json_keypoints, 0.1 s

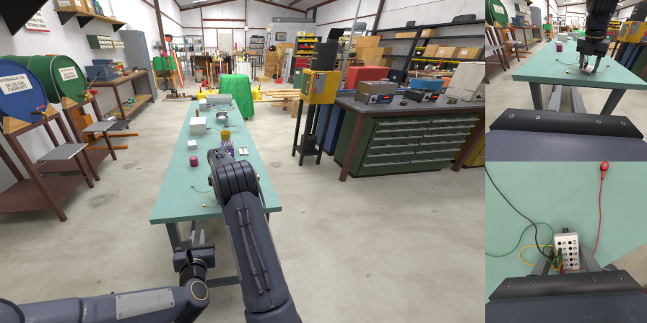R 560 -496 18, 6 -15 -99, -93 -37 0, 55. L 441 -275 64, 77 -60 -21, -62 -79 -1, 17. Camera 36 -66 597, 60 -62 -51, -72 -70 0
{"right": {"points": [553.3, -478.0, 137.0, 595.3, -481.7, 18.5, 525.5, -509.8, 18.5]}, "left": {"points": [348.3, -202.4, 89.1, 429.3, -289.3, 63.8, 452.1, -260.2, 64.0]}}

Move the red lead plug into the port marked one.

{"right": {"points": [546.6, -461.2, 133.6, 594.9, -480.6, 19.1, 525.0, -508.5, 19.1]}, "left": {"points": [348.1, -202.6, 89.5, 429.2, -289.3, 64.1, 452.0, -260.2, 64.3]}}
